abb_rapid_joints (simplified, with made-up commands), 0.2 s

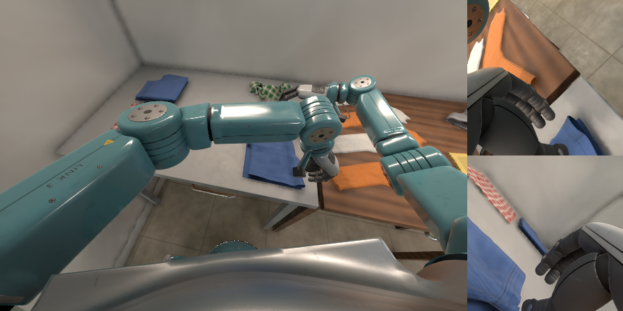R joints 53 36 -23 59 108 -70 -85, 626 -264 894, 33 44 -84, 26 81 53, 32, tips 15 23 124, 21 70 125, 4 70 125. L joints 86 -21 -89 74 76 -67 -13, 333 -235 887, 15 17 -97, 26 94 21, 32, tips 15 -23 124, 21 -70 125, 4 -70 125. Torso joints 262. Base. Head -6 57. Camera 156 -7 1303, 54 -5 -84, -10 -100 0
T_ROB_R: MoveAbsJ [53.3,36.4,-23.4,58.6,107.9,-69.6,-84.8], v10, fine, tool0;
T_ROB_R: g_MoveTo 31.8;
T_ROB_R: Set_thumb [15.0,23.5,124.3];
T_ROB_R: Set_index [21.3,70.4,125.0];
T_ROB_R: Set_middle [4.1,70.2,125.2];
T_ROB_L: MoveAbsJ [85.8,-21.1,-89.2,74.2,76.1,-66.6,-13.0], v10, fine, tool0;
T_ROB_L: g_MoveTo 31.6;
T_ROB_L: Set_thumb [15.0,-23.5,124.1];
T_ROB_L: Set_index [21.3,-69.7,125.2];
T_ROB_L: Set_middle [4.2,-70.4,124.9];
Set_torso [262.4];
Set_base [0.0,0.0,0.0];
Set_head [-5.6,57.2];

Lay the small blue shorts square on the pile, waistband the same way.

T_ROB_R: MoveAbsJ [51.3,38.2,-23.2,63.2,106.9,-66.7,-80.3], v100, fine, tool0;
T_ROB_R: g_MoveTo 44.0;
T_ROB_R: Set_thumb [15.0,14.5,124.3];
T_ROB_R: Set_index [21.3,78.4,125.0];
T_ROB_R: Set_middle [4.1,79.2,125.2];
T_ROB_L: MoveAbsJ [86.0,-19.3,-88.8,76.5,75.6,-66.6,-11.5], v50, fine, tool0;
T_ROB_L: g_MoveTo 45.0;
T_ROB_L: Set_thumb [15.0,-14.4,124.1];
T_ROB_L: Set_index [21.3,-79.7,125.2];
T_ROB_L: Set_middle [4.2,-79.4,124.9];
Set_base [0.0,0.2,0.0];
Set_head [-5.5,57.2];
